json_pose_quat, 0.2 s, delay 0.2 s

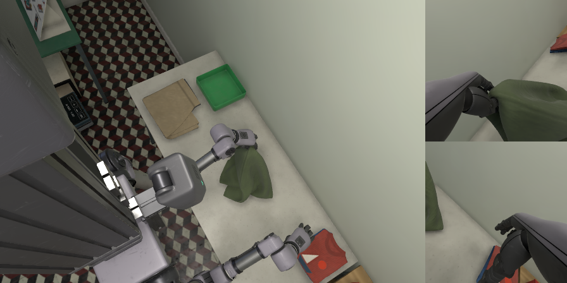R 572 -272 234, 17 3 -99, 97 18 17, 96, tips 15 -12 123, 26 105 124, 5 106 125, -16 106 122, -40 102 103. L 610 159 242, 18 -6 -98, -92 33 -19, 0, tips 20 -63 115, 23 -80 129, 5 -50 126, -13 -69 121, -33 -70 110. Base. Camera 130 -190 1641, 23 30 -93, 87 -49 6
{"right": {"position": [0.572, -0.272, 0.234], "rotation": [0.056, 0.639, 0.765, 0.066], "gripper": 0.096, "thumb": [0.015, -0.012, 0.123], "index": [0.026, 0.105, 0.124], "middle": [0.005, 0.106, 0.125], "ring": [-0.016, 0.106, 0.122], "little": [-0.040, 0.102, 0.103]}, "left": {"position": [0.610, 0.159, 0.242], "rotation": [0.057, -0.574, 0.813, -0.079], "gripper": 0.000, "thumb": [0.020, -0.063, 0.115], "index": [0.023, -0.080, 0.129], "middle": [0.005, -0.050, 0.126], "ring": [-0.013, -0.069, 0.121], "little": [-0.033, -0.070, 0.110]}, "base": [0.000, 0.000, 0.000]}

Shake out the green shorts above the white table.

{"right": {"position": [0.573, -0.272, 0.235]}, "left": {"position": [0.609, 0.159, 0.325], "rotation": [0.091, -0.576, 0.804, -0.122], "thumb": [0.021, -0.082, 0.100], "index": [0.023, -0.072, 0.129], "middle": [0.005, -0.033, 0.117], "ring": [-0.013, -0.070, 0.122], "little": [-0.032, -0.070, 0.110]}}
